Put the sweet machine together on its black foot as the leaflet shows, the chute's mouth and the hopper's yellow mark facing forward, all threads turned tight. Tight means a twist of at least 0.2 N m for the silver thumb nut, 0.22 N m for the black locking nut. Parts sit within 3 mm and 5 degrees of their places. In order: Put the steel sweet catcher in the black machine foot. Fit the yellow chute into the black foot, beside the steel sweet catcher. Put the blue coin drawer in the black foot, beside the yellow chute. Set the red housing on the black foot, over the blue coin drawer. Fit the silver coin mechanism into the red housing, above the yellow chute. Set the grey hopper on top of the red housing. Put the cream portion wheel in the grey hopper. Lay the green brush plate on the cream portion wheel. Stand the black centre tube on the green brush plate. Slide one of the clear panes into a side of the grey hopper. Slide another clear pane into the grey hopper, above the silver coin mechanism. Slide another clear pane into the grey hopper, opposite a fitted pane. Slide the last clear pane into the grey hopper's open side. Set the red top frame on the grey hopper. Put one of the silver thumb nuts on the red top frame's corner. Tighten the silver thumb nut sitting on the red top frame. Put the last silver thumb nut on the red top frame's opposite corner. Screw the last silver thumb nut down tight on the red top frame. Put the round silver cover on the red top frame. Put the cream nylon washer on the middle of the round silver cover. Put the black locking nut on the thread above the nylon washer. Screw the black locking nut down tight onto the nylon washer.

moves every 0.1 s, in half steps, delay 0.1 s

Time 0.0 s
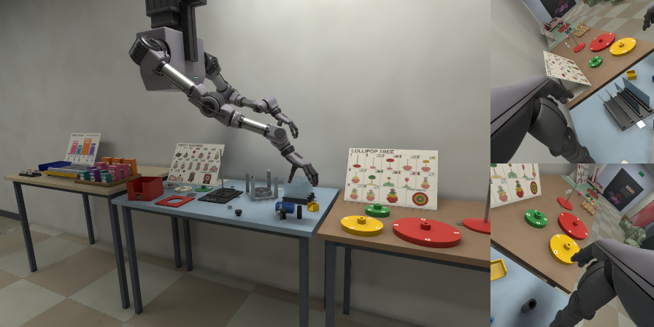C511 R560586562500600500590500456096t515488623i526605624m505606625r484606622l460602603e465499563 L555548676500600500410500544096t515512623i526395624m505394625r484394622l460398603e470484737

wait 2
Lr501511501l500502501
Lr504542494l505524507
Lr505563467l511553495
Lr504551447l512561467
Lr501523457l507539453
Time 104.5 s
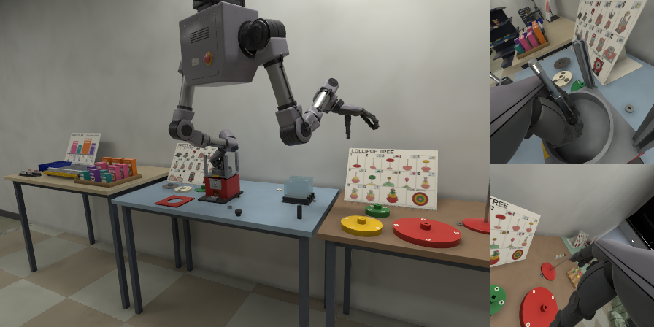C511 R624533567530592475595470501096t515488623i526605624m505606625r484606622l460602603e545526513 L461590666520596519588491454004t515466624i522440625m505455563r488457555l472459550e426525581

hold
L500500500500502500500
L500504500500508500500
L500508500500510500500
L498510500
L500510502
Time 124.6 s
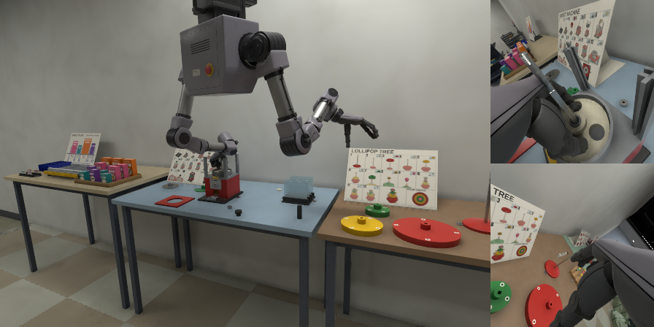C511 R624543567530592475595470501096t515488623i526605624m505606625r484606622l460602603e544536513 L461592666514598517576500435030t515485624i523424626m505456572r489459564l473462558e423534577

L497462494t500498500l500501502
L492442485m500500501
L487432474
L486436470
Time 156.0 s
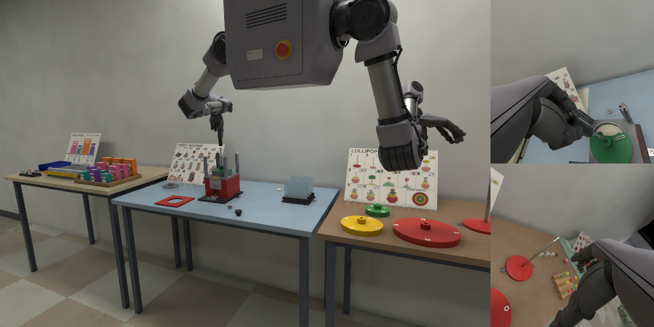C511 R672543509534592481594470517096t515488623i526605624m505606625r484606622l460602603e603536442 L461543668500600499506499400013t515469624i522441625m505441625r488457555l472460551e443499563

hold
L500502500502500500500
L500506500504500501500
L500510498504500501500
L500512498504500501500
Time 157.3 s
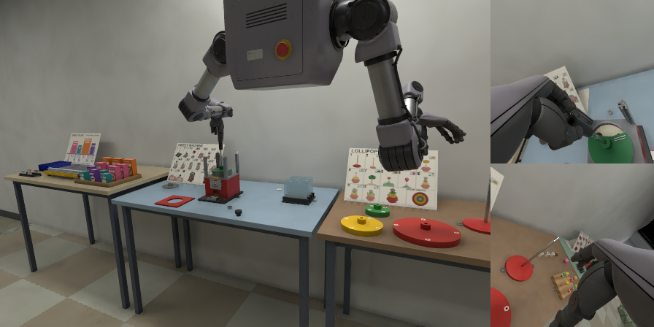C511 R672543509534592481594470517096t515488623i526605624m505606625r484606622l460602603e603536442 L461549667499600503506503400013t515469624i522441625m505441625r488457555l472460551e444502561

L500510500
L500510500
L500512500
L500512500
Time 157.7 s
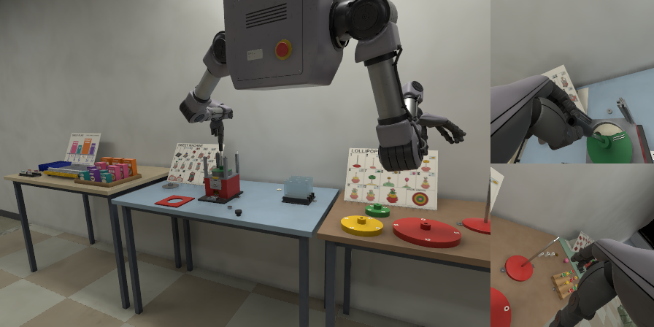C511 R672543509534592481594470517096t515488623i526605624m505606625r484606622l460602603e603536442 L462551667500600503506503400013t515469624i522441625m505441625r488457555l472460551e445504561

L500512500
L500510500
L500510500
L500510500
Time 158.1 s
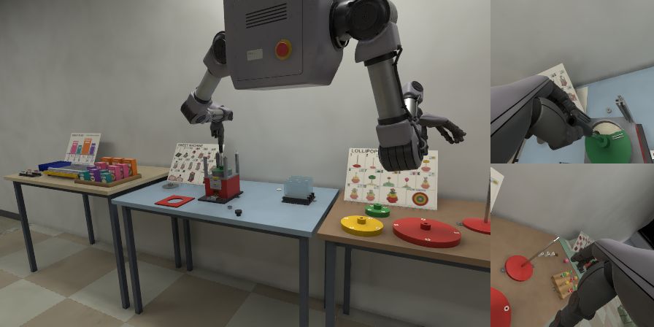C511 R672543509534592481594470517096t515488623i526605624m505606625r484606622l460602603e603536442 L462554667500600503506503400013t515469624i522441625m505441625r488457555l472460551e446505561

L500512500
L500512500
L500512500
L500510500
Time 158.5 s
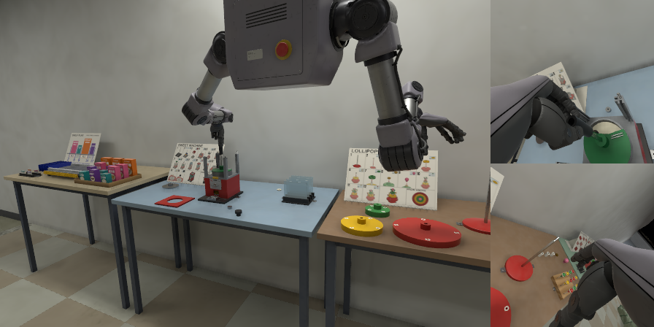C511 R672543509534592481594470517096t515488623i526605624m505606625r484606622l460602603e603536442 L462556667500600503506503400013t515469624i522441625m505441625r488457555l472460551e448506561

L500510500
L500510500
L500510500
hold
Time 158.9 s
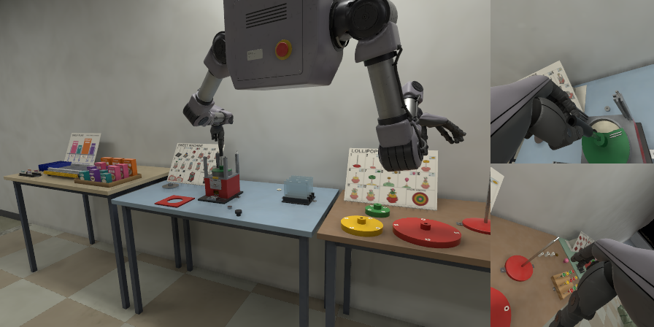C511 R672543509534592481594470517096t515488623i526605624m505606625r484606622l460602603e603536442 L462558667500600503506503400013t515469624i522441625m505441625r488457555l472460551e449507561

hold
hold
L500518500
L500538500
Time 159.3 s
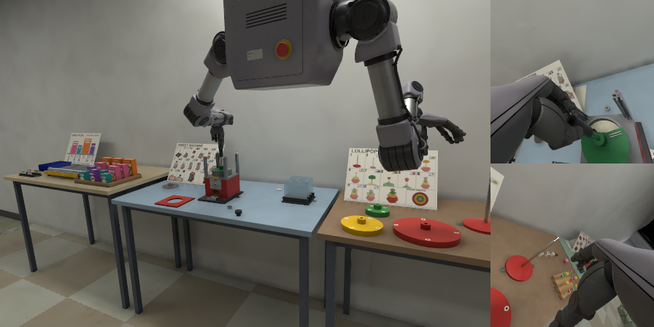C511 R672543509534592481594470517096t515488623i526605624m505606625r484606622l460602603e603536442 L461559667499600503506503400013t515469624i522441625m505441625r488457555l472460551e450508561

L500548500
L500546500
L500542500
L500536500502498502500
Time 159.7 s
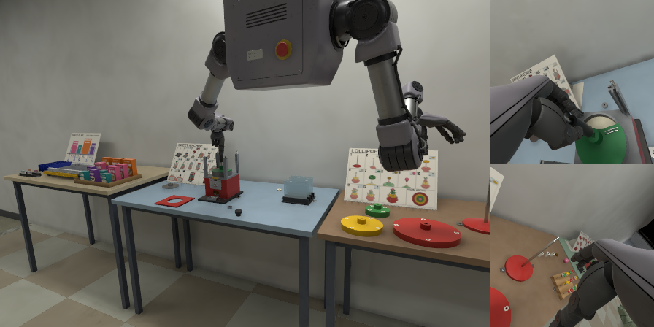C511 R672543509534592481594469517096t515488623i526605624m505606625r484606622l460602603e603536442 L461569667500600503506503400013t515469624i522441625m505441625r488457555l472460551e455511561

L500522500
hold
hold
hold
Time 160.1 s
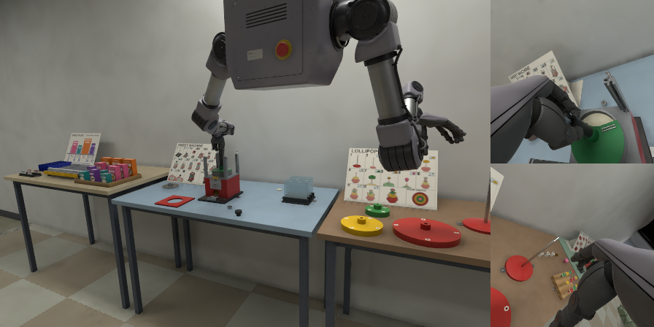C511 R671543509534592481594470517096t515488623i526605624m505606625r484606622l460602603e603536442 L461572667499600503507503400013t515469624i521441625m505441625r488457555l472460551e457512561

Lt501486496i500506498m500509496
Lt500495499i500502499m500503499
Lt500501500i500499500m500499500
hold
Li500499500m500499500
Lt500501500i500499500m500499500
Lt500503500i500497500m500497500
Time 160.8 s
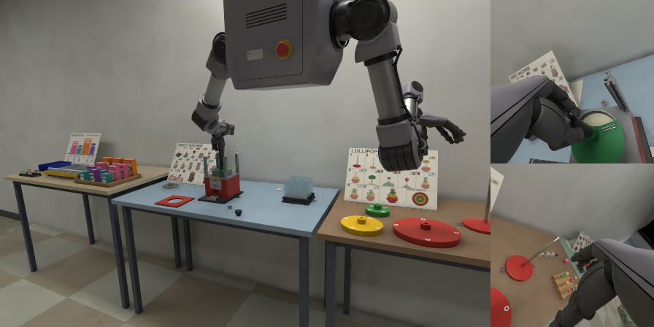C511 R672543509534592481594470517096t515488623i526605624m505606625r484606622l460602603e603536442 L461572667499600503507503400017t515471624i522439625m505439625r488457555l472460551e457512561

Lt500507500i501491500m500491500r500501503l500501502
Lm500491500r500501505l500501504
L500500500t500503500m500494500r500501506l500501504
Lt500499500r500501506l500501505
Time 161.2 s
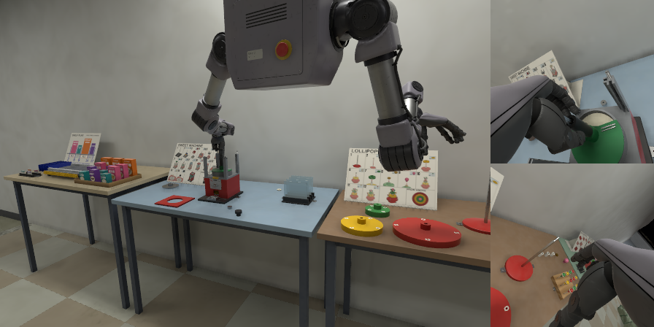C511 R672543509534592481594470517096t515488623i526605624m505606625r484606622l460602603e603536442 L461573667499600503507503400032t515478624i523430625m505430625r488458561l473461555e457512561

Lr500501505
L500496500t500499500r500501504l500501503
L500482502l500501502
L502464502
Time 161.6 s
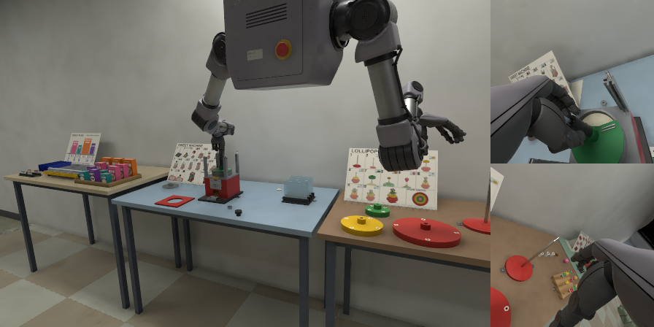C511 R672543509534592481594470517096t515488623i526605624m505606625r484606622l460602603e603536442 L462570667499600503507504400031t515476624i523430625m505430625r489460566l473462559e456512561

L516456502
L530458502
L536466503
L530474502
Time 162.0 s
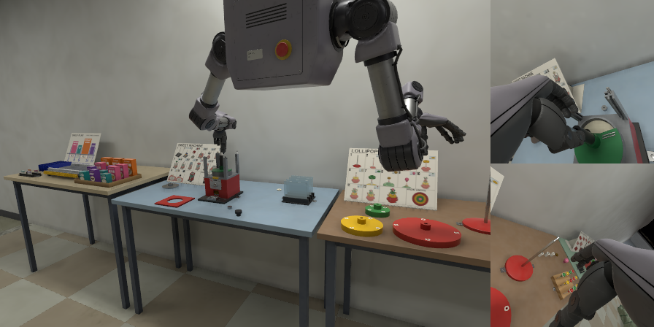C511 R672543509534592481594469517096t515488623i526605624m505606625r484606622l460602603e603536442 L467562668499600504507504400031t515476624i523430625m505430625r489460566l473462559e455511561

L516486502
L506494501
hold
L500500500
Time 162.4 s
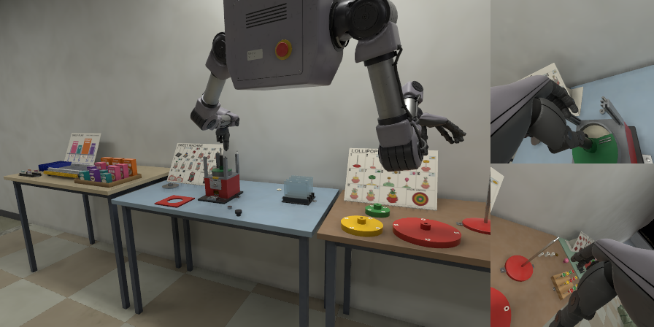C511 R672543509534592481594470517096t515488623i526605624m505606625r484606622l460602603e603536442 L469561668499600503507503400031t515476624i523430625m505430625r489460566l473462559e456511561

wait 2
L526508487500504500500t500498500i500502500m500501500
L556518473500510500500t500495500i500505500m500505500
L584530459500514500500
L597534450500516500500t500495500i500505500m500505500
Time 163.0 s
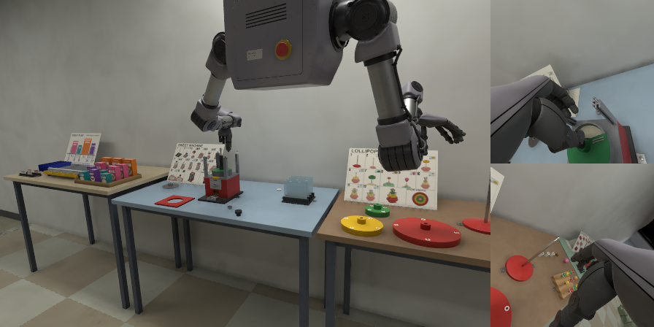C511 R672543509534592481594470517096t515488623i526605624m505606625r484606622l460602603e603536442 L477563664499600503502503400025t515473624i522433625m505433625r489460566l473462559e458516558

L606534448500516500500i500501500m500501500
L610536446500518498500t501491498i500504499m500504499r500500498l500500499
L610534446500518498500t500501500i500501500m500501500r500500501l500500501
L608534446498518500500t500496498i500503499m500503499r500500499l500500499
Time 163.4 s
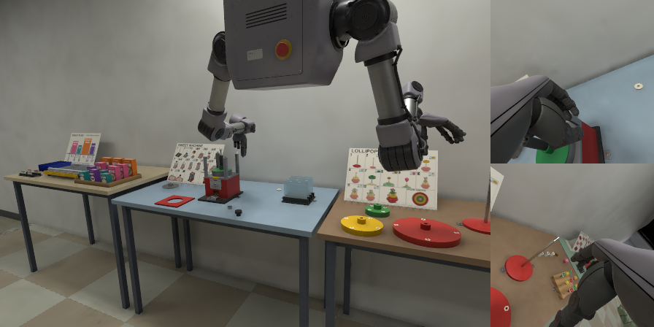C511 R672543509534592481594469517096t515488623i526605624m505606625r484606622l460602603e603536442 L502571652499600504488504401014t516466623i522438625m505437625r489460565l473462559e469525549

L610536446498518500500t499504501i500499501m500499501r500500501l500500501
L612534446500518498500
L610534446500518498500t500503501
L608534446500518500500
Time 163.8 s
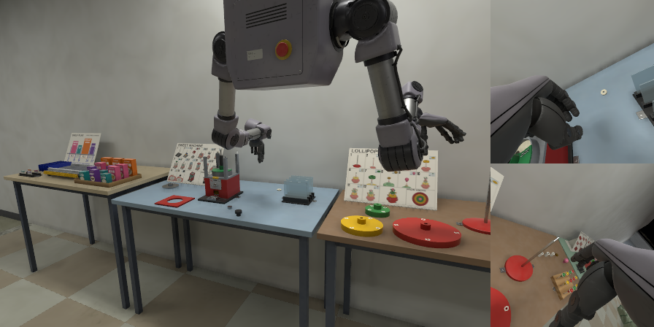C511 R672543509534592481594469517096t515488623i526605624m505606625r484606622l460602603e603536442 L526579640500600504475504403018t515470624i522437626m505437626r489460566l473462560e485533540

L608536446498518500500
L610536444498518498500
L604532449500518498500
L597530452500516500500
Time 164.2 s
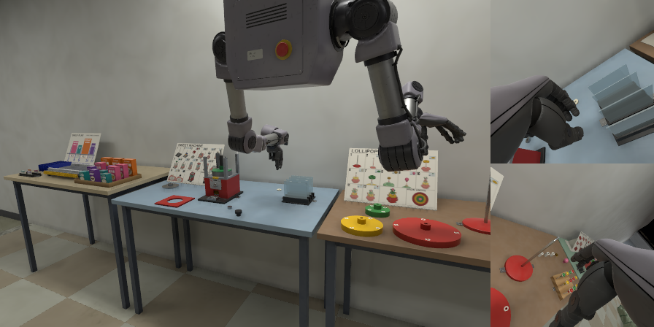C511 R671543509534592481594469517096t515488623i526605624m505606625r484606622l460602603e603536442 L549586628501600503462504408018t515470624i522437626m505436626r489460566l473462560e502535532

L578524462500512500500
L558518471500510500500
L530510486
L508502497500502498500
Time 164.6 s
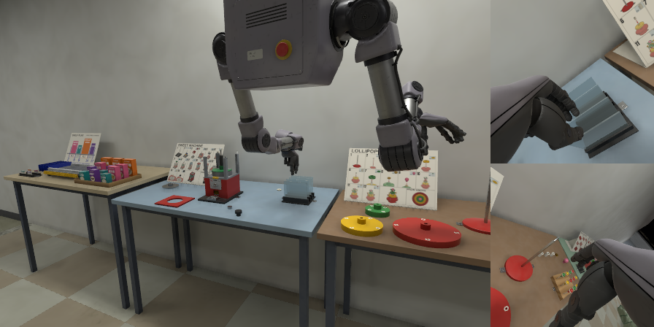C511 R672543509534592481594469517096t515488623i526605624m505606625r484606622l460602603e603536442 L561590622501600503456503410018t515470624i522437626m505436626r489460566l473462560e511534529

L498502500
hold
hold
hold
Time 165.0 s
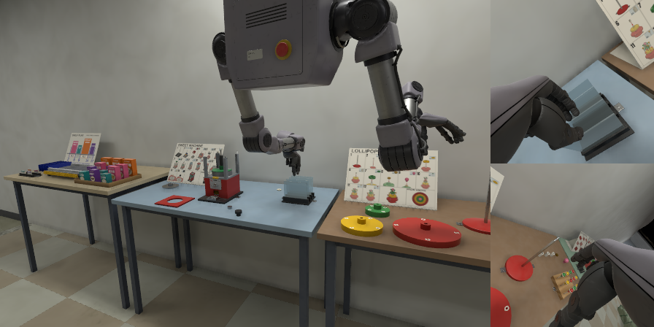C511 R672543509534592481594470517096t515488623i526605624m505606625r484606622l460602603e603536442 L562590622502600503456504411018t515470624i522437626m505436626r489460566l473462560e510534528

hold
L500518500
L500536500
L500544500
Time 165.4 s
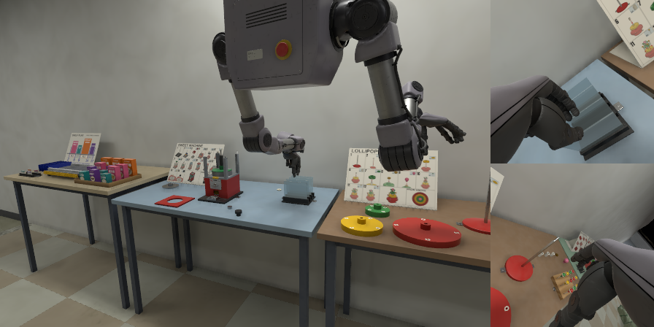C511 R672543509534592481594469517096t515488623i526605624m505606625r484606622l460602603e603536442 L561595622502600503455504411018t515470624i522437626m505436626r489460566l473462560e511534529

L498546498
L498542498
L500536498
L502520500
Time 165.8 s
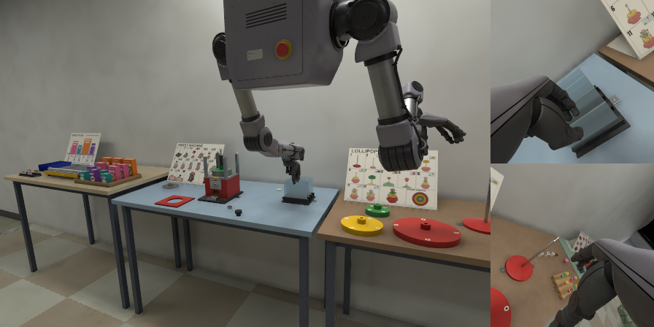C511 R672543509534592481594469517096t515488623i526605624m505606625r484606622l460602603e603536442 L561603622502600503456504410018t515470624i522437626m505436626r489460566l473462560e511533531

hold
hold
hold
hold
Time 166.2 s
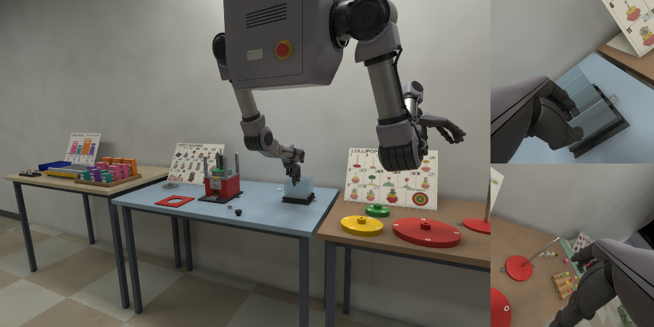C511 R672543509534592481594470517096t515488623i526605624m505606625r484606622l460602603e603536442 L561603621502600503456504410018t515470624i522437626m505436626r489460566l473462560e512533531

hold
Lt500497500i500505499m500504499
Lt500495500i499507499m500506499
Lm500505500
Lt500496500i500504500m500504500
Lt500496500i500504500m500504500
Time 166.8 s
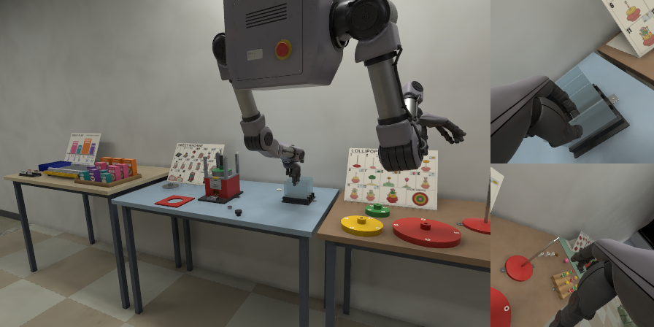C511 R672543509534592481594470517096t515488623i526605624m505606625r484606622l460602603e603536442 L561603621502600503456504410008t515465624i521443625m505442625r489460566l473462560e512533531

Lt500496500i500504500m500505500
Lt500496500i500504500m500505500
Lt500496500i500504500m500505500
Lt501493497i500503498m500502498l500500499
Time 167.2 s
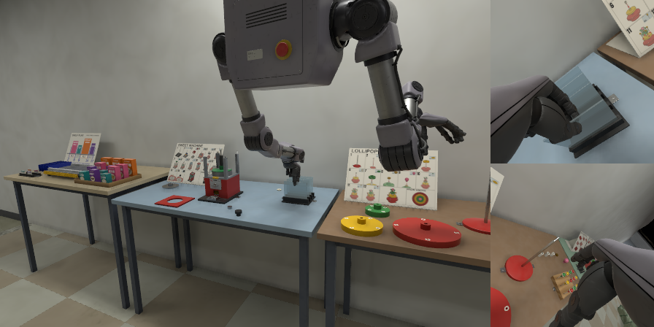C511 R672543509534592481594470517096t515488623i526605624m505606625r484606622l460602603e603536442 L561603621502600503456504410001t515462625i521447625m505447626r489460566l473462560e512533531

Lt502484494i500506497m500505496r500500497l500500497
Lt503477490i499509495m500508494
Lt502479491i499510496m500509495r500500497
L498484502i499511495m500510495r500500497l500500498
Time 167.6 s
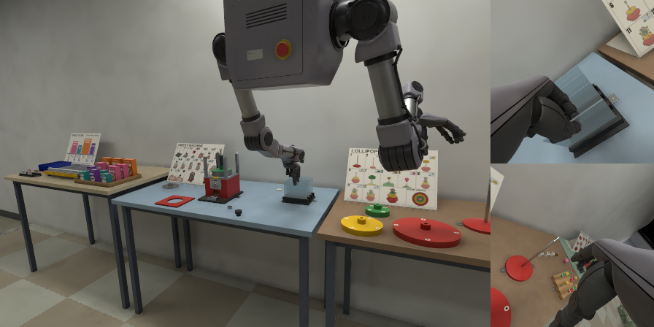C511 R672543509534592481594470517096t515488623i526605624m505606625r484606622l460602603e603536442 L561604621502600503456504410000t515460624i521447625m505447624r489460563l473462557e512533531

L498456502i499511496l500500498
L478436511500490500500r500500497l500500498
L446428525500472500500r500499497l500500498
L419430536500458500500
